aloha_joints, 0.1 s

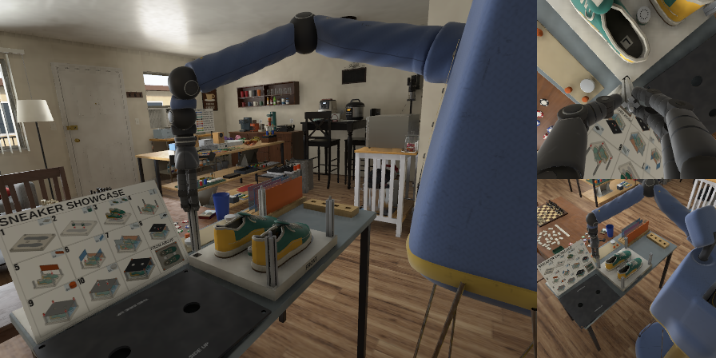R joints 110 5 -118 86 -64 22 32, 802 115 209, -2 2 -100, -76 65 2, 14, tips 0 -18 176, 15 18 178, -15 19 178. Torso joints 741. Base. Camera 55 610 476, 64 -74 -23, -76 -65 -4
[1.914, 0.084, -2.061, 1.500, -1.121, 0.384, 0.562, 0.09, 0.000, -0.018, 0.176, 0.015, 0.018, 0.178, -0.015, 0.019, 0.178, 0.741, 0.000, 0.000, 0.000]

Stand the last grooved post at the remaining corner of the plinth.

[1.903, 0.085, -2.062, 1.501, -1.115, 0.372, 0.562, 0.00, 0.000, -0.007, 0.171, 0.015, 0.009, 0.174, -0.015, 0.009, 0.174, 0.741, 0.000, 0.000, 0.000]
